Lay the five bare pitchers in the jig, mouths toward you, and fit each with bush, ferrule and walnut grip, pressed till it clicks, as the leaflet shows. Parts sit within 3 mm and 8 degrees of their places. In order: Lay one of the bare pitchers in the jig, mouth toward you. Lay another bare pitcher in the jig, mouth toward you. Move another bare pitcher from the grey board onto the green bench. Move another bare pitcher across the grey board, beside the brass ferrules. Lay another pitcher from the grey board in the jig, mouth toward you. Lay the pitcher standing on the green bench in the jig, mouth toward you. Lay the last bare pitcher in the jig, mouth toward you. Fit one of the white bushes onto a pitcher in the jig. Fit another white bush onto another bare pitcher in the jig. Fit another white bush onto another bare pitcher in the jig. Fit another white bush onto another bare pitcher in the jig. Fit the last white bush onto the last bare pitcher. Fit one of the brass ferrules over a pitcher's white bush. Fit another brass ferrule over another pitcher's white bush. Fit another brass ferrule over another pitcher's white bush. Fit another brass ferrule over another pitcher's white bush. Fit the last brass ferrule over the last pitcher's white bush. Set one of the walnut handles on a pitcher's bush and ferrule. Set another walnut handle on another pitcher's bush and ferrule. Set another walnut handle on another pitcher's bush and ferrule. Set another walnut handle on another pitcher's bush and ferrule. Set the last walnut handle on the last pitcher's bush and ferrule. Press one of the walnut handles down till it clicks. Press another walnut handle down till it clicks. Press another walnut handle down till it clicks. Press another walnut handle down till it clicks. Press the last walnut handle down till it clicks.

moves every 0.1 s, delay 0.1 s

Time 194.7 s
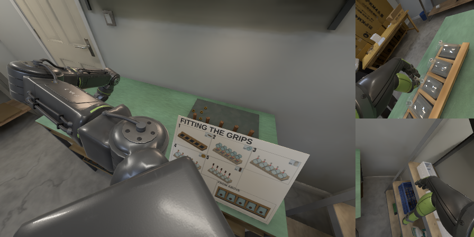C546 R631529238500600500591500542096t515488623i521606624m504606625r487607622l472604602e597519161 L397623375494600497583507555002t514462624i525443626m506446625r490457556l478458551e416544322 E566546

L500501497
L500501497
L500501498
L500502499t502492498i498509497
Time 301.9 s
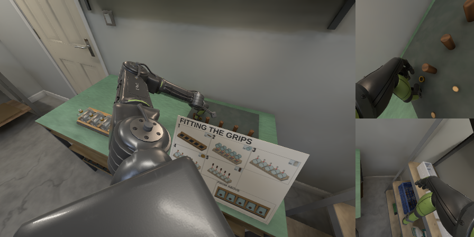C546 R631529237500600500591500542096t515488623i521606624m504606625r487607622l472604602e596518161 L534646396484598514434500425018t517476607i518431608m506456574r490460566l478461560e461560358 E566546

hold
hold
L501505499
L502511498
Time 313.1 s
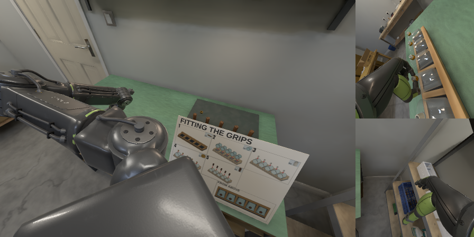C546 R631529238500600500591500542096t515488623i521606624m504606625r487607622l472604602e596518161 L414634365494599486598503480006t517468606i518439608m507455563r490457556l478458551e411545311 E566546

L500501499t500498499i501505497
L500501499t500499500i500502500
Lt500501500i500499500
Lt500504500i499497500
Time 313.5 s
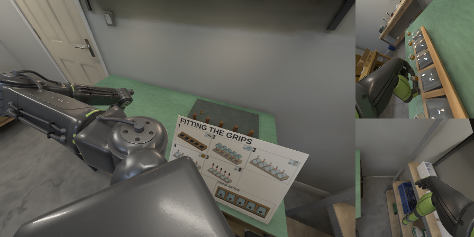C546 R631529238500600500591500542096t515488623i521606624m504606625r487607622l472604602e596518161 L414634365494599486598503480007t517468606i518439608m507455563r490457556l478458551e410545312 E566546

Lt500506500i499495500
Lt500509502i499492500m500501505r500502503l500501504
Lt500504500i499494500m500502507r500501503l500501503
Li500497500m500502507r500502507l501502505
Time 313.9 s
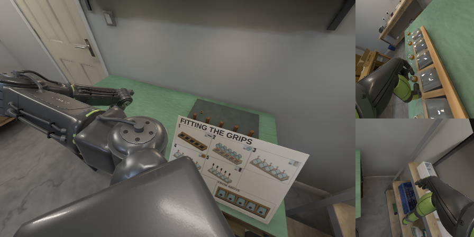C546 R631529238500600500591500542096t515488623i521606624m504606625r487607622l472604602e596518161 L414635365494599486598503481018t517477607i517431608m507457567r490458558l478459553e411546312 E566546

Lm500500506r500500504l500500503
Lt500499500i500501500r500500504l500499503
Lm500499503r500500502l500500502
Lr500500502
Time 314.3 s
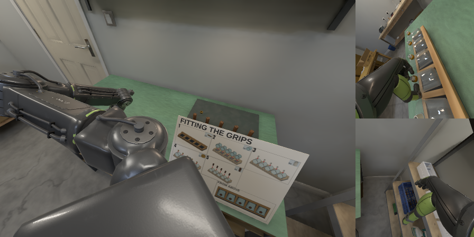C546 R631529238500600500591500542096t515488623i521606624m504606625r487607622l472604602e596518161 L414635365494599486598503481017t517475607i517431608m507457573r490459564l478460557e411546312 E566546

Lr500500502
L501497499r500500501l501500501
L501489499m499500501r500501501
L502481500r500501501
L514480504500503500500l500501501
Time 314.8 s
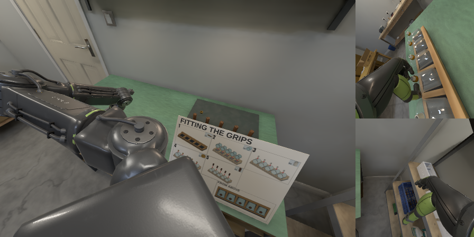C546 R631529238500600500591500542096t515488623i521606624m504606625r487607622l472604602e596518161 L414632365494599486598503481017t517475607i517431608m506457574r490459566l479460559e410543310 E566546

L529483509501507499500
L543490514501511499500e506504516
L552497517501513499500
L555501519501513498500
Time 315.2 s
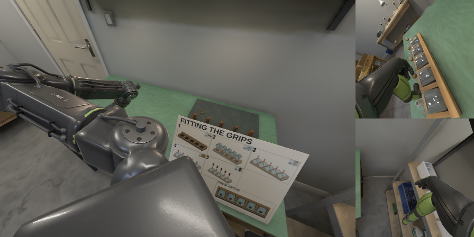C546 R631529238500600500591500542096t515488623i521606624m504606625r487607622l472604602e596518161 L429626370494599488595502468017t517475607i517431608m506457574r490460566l478461559e414544318 E566546

L555501519501513498500
L555501518502513498500
L556501518502513498500e522510532
L555500518502513498500e525511531
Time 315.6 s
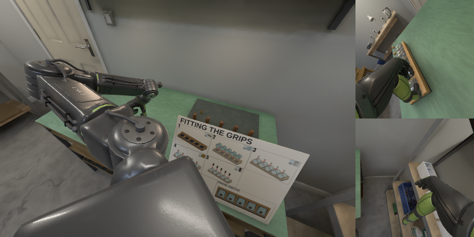C546 R631529238500600499591500542096t515488623i521606624m504606625r487607622l472604602e596518161 L453627379494599490587500450017t517475607i517431608m506457574r490460566l478461559e423548332 E566546

L555500518502513498500e529511531
L554501518501513498500e530510529
L554500518501514498500e532509527
L554500518502514498500e534508525
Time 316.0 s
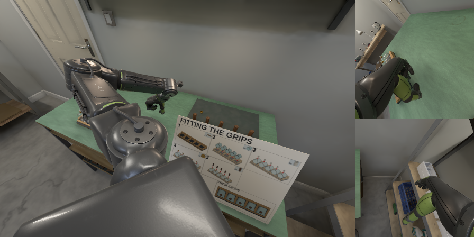C546 R631529238500600500591500542096t515488623i521606624m504606625r487607622l472604602e596518161 L477628388495600493575499434017t517475607i517431608m506457574r490460566l478461559e436552346 E566546

L554500518502513498500e535508523
L554500518502513498500
L554500517502513498500
L554500517502513498500
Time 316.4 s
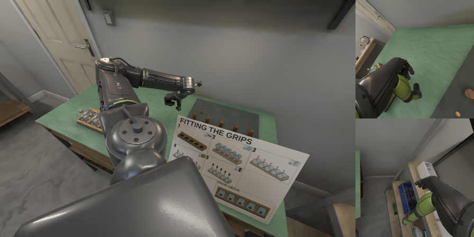C546 R631529238500600500591500542096t515488623i521606624m504606625r487607622l472604602e596518161 L501629397496600496560499420017t517475607i517431608m506457574r490460566l478461559e452555355 E566546

L554500518502514498500
L553501518502514498500
L551503517502513498500
L543512514502511498500
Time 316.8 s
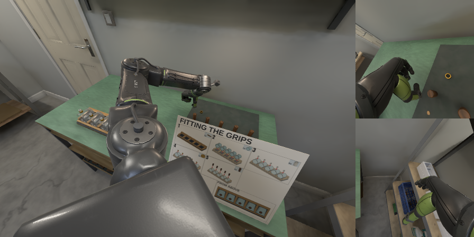C546 R631529237500600499591500542096t515488623i521606624m504606625r487607622l472604602e596518161 L525630405498600498542499409017t517475607i517431608m506457574r490460566l478461559e469558360 E566546

L533521510502508499500e534506504
L520526506501505499500e527507502
L509527503
L501522500
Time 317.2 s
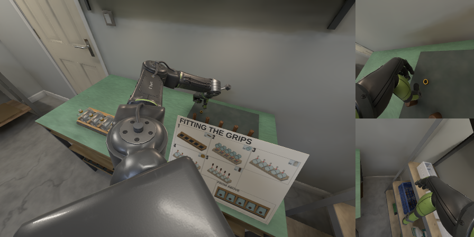C546 R631529237500600500591500542096t515488623i521606624m504606625r487607622l472604602e595518160 L538641410499600499532499405017t517475607i517431608m506457574r490460566l478461559e480562361 E566546

L499513499
L498506499
L499502499
hold
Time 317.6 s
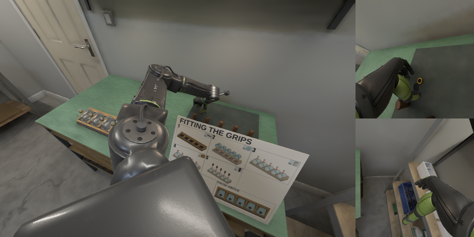C546 R631529237500600500591500542096t515488623i521606624m504606625r487607622l472604602e596518160 L538647410500600500532500405017t517475607i517431608m506457574r490460566l478461559e482564361 E566546

hold
hold
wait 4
L498498498
hold
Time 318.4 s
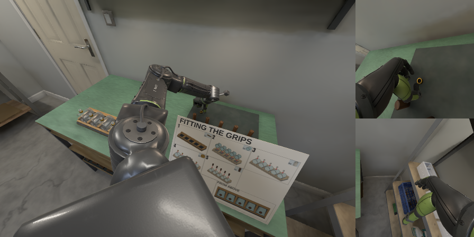C546 R631529237500600500591500542096t515488623i521606624m504606625r487607622l472604602e596518161 L538647410500600500532500405017t517475607i517431608m506457574r490460566l478461559e482564361 E566546

hold
hold
L499505499
L499511499
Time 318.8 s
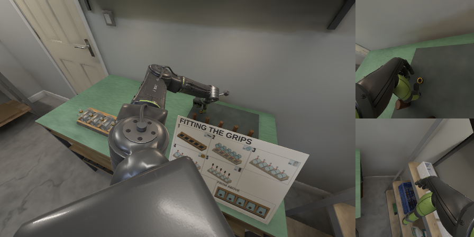C546 R631529237500600500591500542096t515488623i521606624m504606625r487607622l472604602e596518161 L538647410500600500532500405017t517475607i517431608m506457574r490460566l478461559e482564361 E566546

L499512499
L499511499
L499509499
L499507499
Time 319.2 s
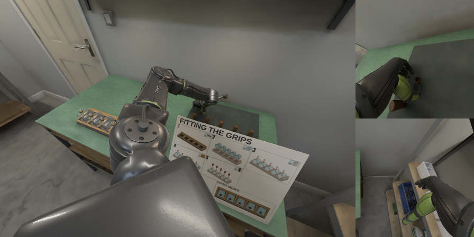C546 R631529237500600500591500542096t515488623i521606624m504606625r487607622l472604602e596518161 L538653410500600500532500405017t517475607i517431608m506457574r490460566l478461559e484566360 E566546

hold
hold
hold
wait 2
L502498498
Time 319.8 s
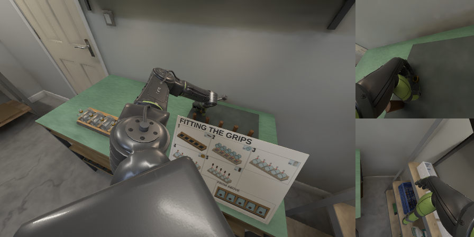C546 R631529237500600500591500542096t515488623i521606624m504606625r487607622l472604602e596518161 L538654410500600500532500405017t517475607i517431608m506457574r490460566l478461559e484567360 E566546

L503498497t501495500i501505500
L503498497
Li501505500
L500498499t500498500i500505500
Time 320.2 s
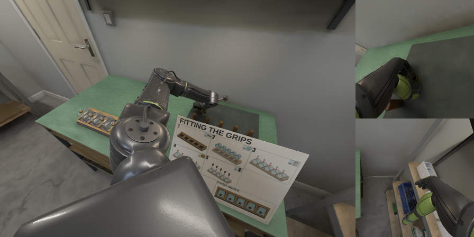C546 R631529237500600500591500542096t515488623i521606624m504606625r487607622l472604602e596518161 L539654409500600500532500405010t518471607i518436608m506457574r490460566l478461559e485567360 E566546

Li500505500
Lt500498500i501505500
Lt500500499i500501499
Lt500499498i500503498m500500499r500500499
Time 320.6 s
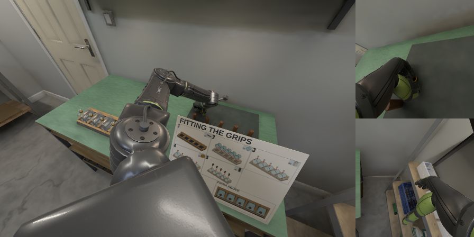C546 R631529237500600500591500542096t515488623i521606624m504606625r487607622l472604602e596518161 L539654409500600500532500405007t518470607i518439609m506457574r490460566l478461559e485567360 E566546

Lt500496498i500505497m501500497r500500497l501500497
hold
Lt501495499i501506498m500500497r500500497
Lm500500497r500500497l501499497
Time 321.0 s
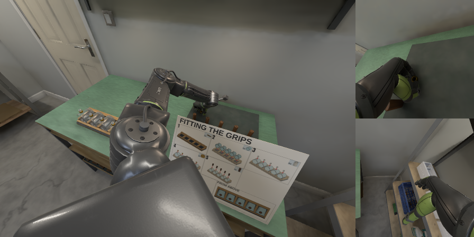C546 R631529237500600500591500542096t515488623i521606624m504606625r487607622l472604602e596518161 L539654409500600500532500405006t518469606i518440608m507457571r490460563l479461557e485567360 E566546

Lm500500497
Lt500495498m500500497r500500497
Lm500500497r500499497l500500498
L499497499
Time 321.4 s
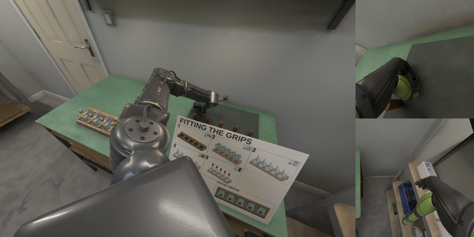C546 R631529237500600500591500542096t515488623i521606624m504606625r487607622l472604602e596518161 L539654409500600500532500405006t518469607i518440608m506457567r490460560l479460554e485567360 E566546

L499488499m500500497r500499497l500500498
L499476499
L499462499
L498452498m500499498r500499499l500499499
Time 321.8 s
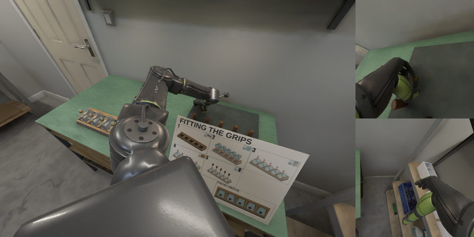C546 R631529237500600499591500542096t515488623i521606624m504606625r487607622l472604602e595518160 L538645409500600500532500405006t518468607i518440609m506457564r490459557l479460552e481563361 E566546

L494445496500498500500
L486445492500495500500
L470458484500490500500m500499499r499499499l500499500
L455473478500485500500
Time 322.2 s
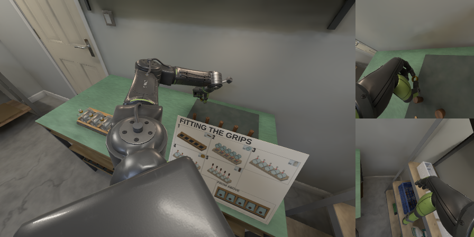C546 R631529237500600500591501542096t515488623i521606624m504606625r487607622l472604602e595518161 L532623406500600500540500408006t518468607i518440609m506455563r490458556l478459551e470557360 E566546

L447487474499482500500
L445495472499481501500
L444499472499480501500
L444499472499480501500e463496485
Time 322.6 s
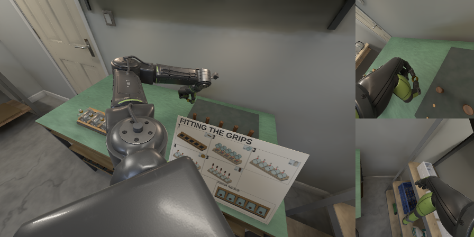C546 R631529237500600500591500542096t515488623i521606624m504606625r487607622l472604602e596518161 L509619395500600500564500423007t518468607i518440609m506455562r490458556l478458551e453555355 E566546

Re501502502 L444499472499480501500e462499481
L444499471499480500500
L444499472500480500500
L443500472499480501500
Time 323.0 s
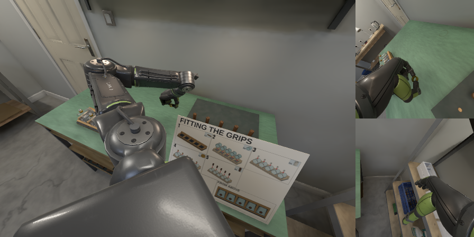C546 R631529238500600500591500542096t515488623i521606624m504606625r487607622l472604602e596518161 L485619383501600501583500445007t518468607i518440609m506455562r490458556l478458551e436553345 E566546

L443499472499480500500
L444499471499480500500e467486466
L445499471499480501500e472478466
L445498472500480501500
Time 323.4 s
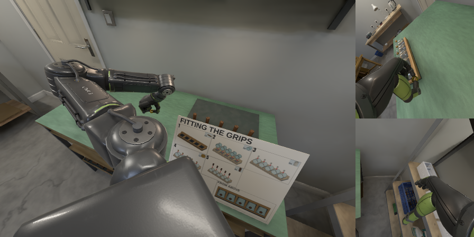C546 R631529238500600500591500542096t515488623i521606624m504606625r487607622l472604602e596518161 L460619370500600500596500473007t518468607i518440609m506455562r490458556l478458551e421547331 E566546

L447497474500481500500
L451498475499482500500e481484463
L458499479499485500500e489480471
L467500483500488500500
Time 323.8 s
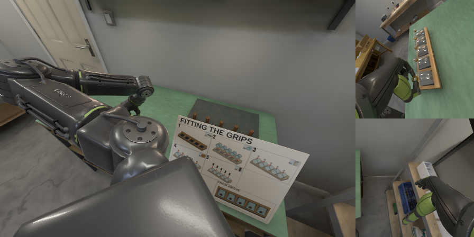C546 R631529238500600500591500542096t515488623i521606624m504606625r487607622l472604602e597518161 L439618360501600500600499499007t518468607i518440609m506455562r490458556l478458551e413539315 E566546

L481503490500493501500
L492506495500497501500
L498506498
L499503499
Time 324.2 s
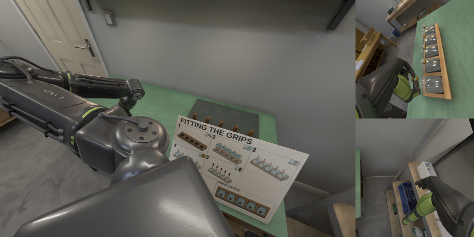C546 R631529238500600500591500542096t515488623i521606624m504606625r487607622l472604602e597519161 L433621357500600500600500506007t518468607i518440609m506455562r490458556l478458551e412538311 E566546

hold
hold
hold
Lt499496498i501507496r500499500
hold
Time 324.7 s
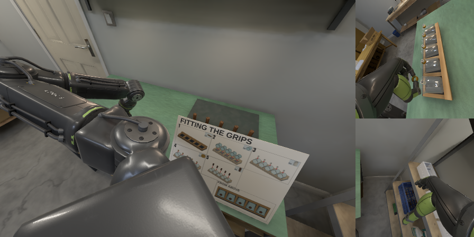C546 R631529238500600500591500542096t515488623i521606624m504606625r487607622l472604602e597519161 L433621357500600500600500506007t518468607i518440608m506455562r490457556l478458551e412538311 E566546

hold
hold
hold
L502500500
hold
